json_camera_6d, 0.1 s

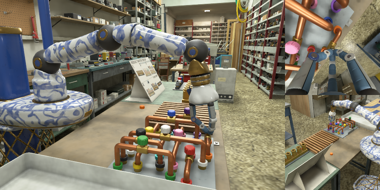R 215 110 650, 20 97 14, 93 -15 -32, 0, tips 0 -7 147, 5 5 148, -6 3 149. Base. Camera 338, -1 -97 -24
{"arm": {"position": [0.215, 0.110, 0.650], "rotation": [0.293, -0.198, 0.935, 0.934, -0.148, -0.324], "gripper": 0.000, "thumb": [0.000, -0.007, 0.147], "index": [0.005, 0.005, 0.148], "middle": [-0.006, 0.003, 0.149]}, "base": [0.000, 0.000, 0.000]}

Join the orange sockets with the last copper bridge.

{"arm": {"position": [0.215, 0.128, 0.656], "rotation": [0.292, -0.202, 0.935, 0.937, -0.135, -0.321], "gripper": 0.000, "thumb": [0.000, 0.000, 0.143], "index": [-0.005, -0.003, 0.141], "middle": [0.006, -0.004, 0.141]}, "base": [0.000, 0.000, -0.002]}
